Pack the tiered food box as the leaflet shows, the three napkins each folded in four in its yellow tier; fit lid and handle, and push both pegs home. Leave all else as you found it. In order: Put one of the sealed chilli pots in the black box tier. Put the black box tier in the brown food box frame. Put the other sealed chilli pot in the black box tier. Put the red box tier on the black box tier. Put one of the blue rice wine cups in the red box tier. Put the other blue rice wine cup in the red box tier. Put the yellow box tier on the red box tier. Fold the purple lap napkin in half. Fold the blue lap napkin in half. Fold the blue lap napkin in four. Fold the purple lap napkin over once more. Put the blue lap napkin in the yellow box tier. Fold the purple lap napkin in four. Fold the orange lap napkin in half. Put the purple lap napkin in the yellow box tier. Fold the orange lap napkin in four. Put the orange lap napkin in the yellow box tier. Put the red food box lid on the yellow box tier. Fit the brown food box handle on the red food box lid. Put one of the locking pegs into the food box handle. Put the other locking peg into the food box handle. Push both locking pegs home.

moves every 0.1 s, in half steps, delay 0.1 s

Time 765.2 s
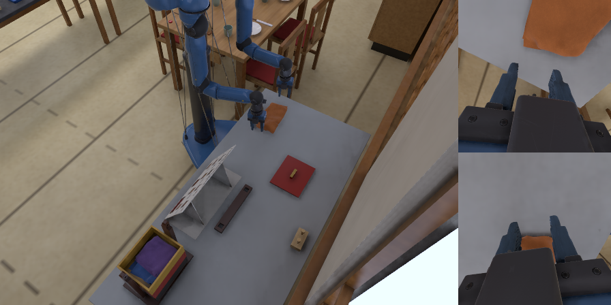C555 R545863543508599493406510532044e467811577 L587865608508600495404509527047e527811666

R536512519503508505500 L504516476504506509500
R538512521506510506500 L505518478504506507500
R538512521506510506500 L503520479504504507500
R536512519506510506500 L502520482504504507500
R536514519506508506500 L503520486
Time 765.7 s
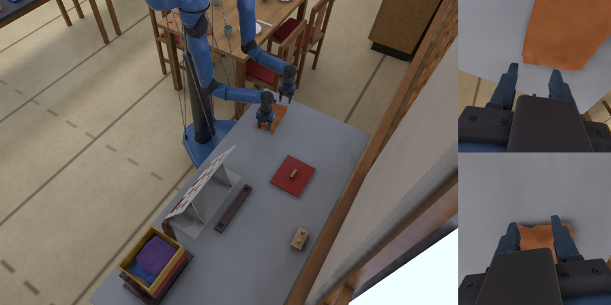C555 R554866547502600497408504539047e477810574 L588869602501600499405501532047e532811660

R534516519503508505500 L501520490501502502500
R527520516502506503500 L498518494
R522522512503504501500 L499514496
R514522507503504501500 L501512497
R508520504 L499514498
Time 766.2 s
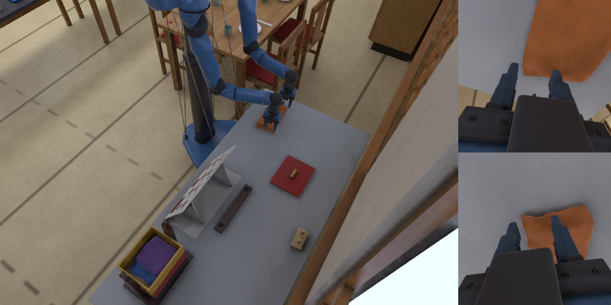C555 R563872552498600500411498546047e488808572 L589875599498600501406498533047e535810657

R504520502 L499512498501500502500
R502518503 L500512500
R504516502 L500512500
R504516502 L500512500
R504514502 L500512500
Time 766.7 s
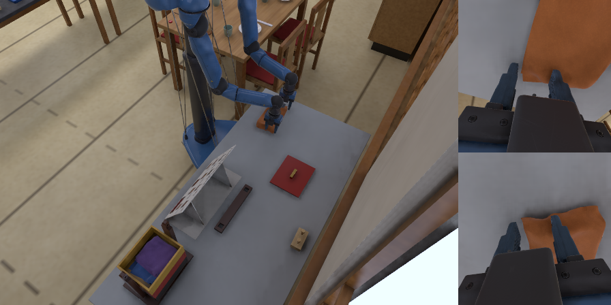C555 R564877553498600501411498546047e489808572 L589878599498600501406497533047e536810656

R501514502 L500510500
R501512502 L499508498
R501508502
L500502500
hold
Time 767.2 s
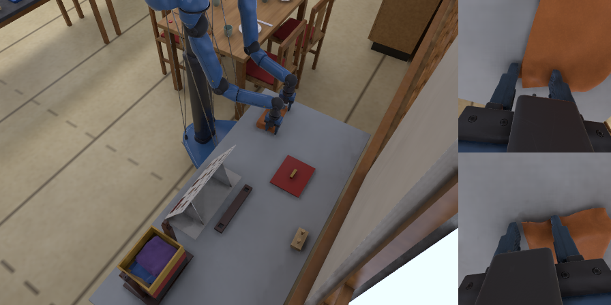C555 R565881553498600501411498546047e490807572 L588881599498600501406497533047e536810656

hold
hold
R500502500 L498500501
R500504500 L498502501
L500506500
R500504500 L500506500
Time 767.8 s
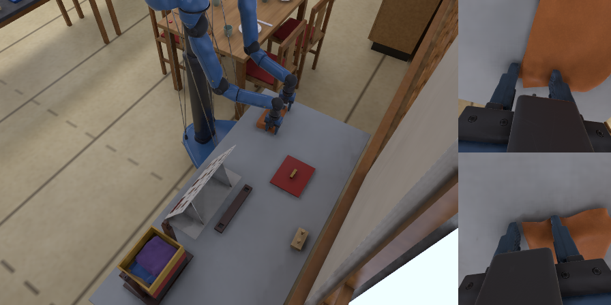C555 R565881553498600501411498546047e490807572 L588881599498600501406497533047e536810656

R500504500 L500506500
R500504500
R500506500
hold
R498506501500500500497 L498508501499500498496
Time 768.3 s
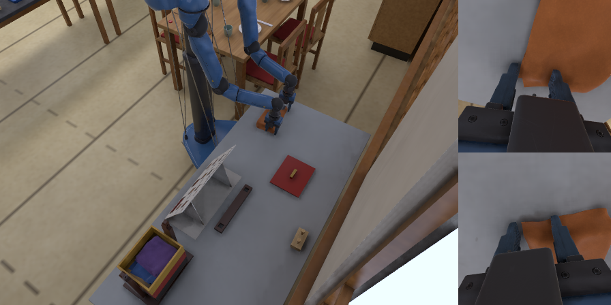C555 R565882553498600501411498546047e490807572 L588882599498600501406497533047e536810656

R497506502 L496506501
R495504503500500500492 L494506502500500500490
R494504502 L495508503500500500495
R494504502500500500488 L497506502499500498497
R494504502 L495506503
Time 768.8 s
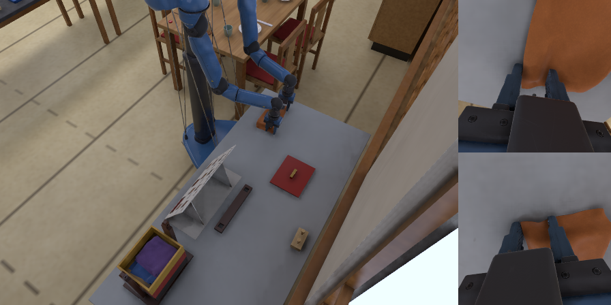C555 R564882554498600501411498546035e489808572 L588882599498600501406498533037e536810656

R495506503500500500495 L492506503500500500493
R495506503 L492506503
R494506502500500500496 L494506502500500500490
R494506502 L497506502500500500496
R497508502500500500496 L495506503500500500493
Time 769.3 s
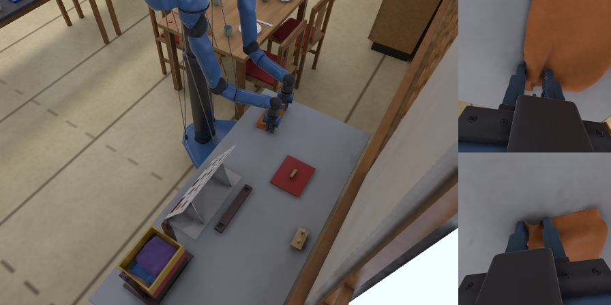C555 R563882554498600501411498546026e488808573 L586882600498600501406498533026e535810657

R495508503 L495506503
R494506502500500500495 L494508502500500500497
R492506503 L494508502
R494508502498500501496 L494506502500500500495
R494508502 L492508503
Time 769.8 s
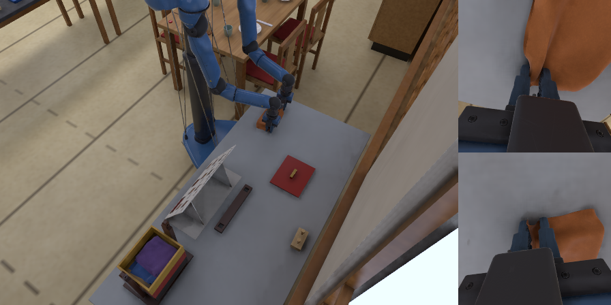C555 R561882555498600501411498546013e487808573 L585882600498600501406498533012e534810658

R494506502500500500494 L495508503500500500494
R492506503500500500494 L493506504500500500494
R494506502 L492508503
R492508503501500502500 L492508503
L493506504
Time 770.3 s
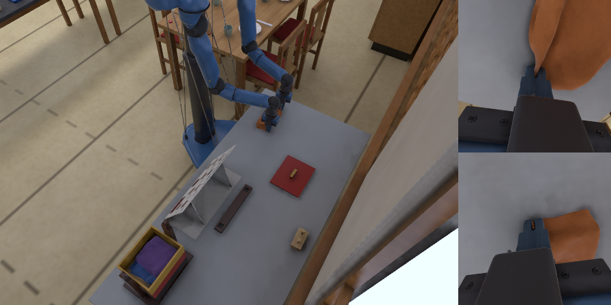C555 R560882555498600500411498546004e485809574 L584882600499600501406498533004e533810659

hold
hold
hold
L498508501
R496506501
L498506501
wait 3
R496504501 L498504501
R496502501 L498502501
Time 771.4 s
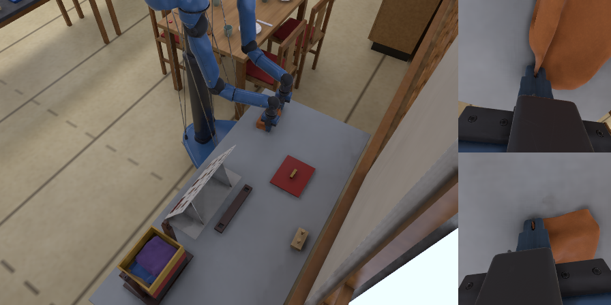C555 R560882556498600501411498546004e485809574 L583882601498600501406498533004e532811660

R498500501 L498500501
R500496500500500500495 L498496501
R500494500 L500494500
R500492500 L502490499
R502488499 L503486498498500501500
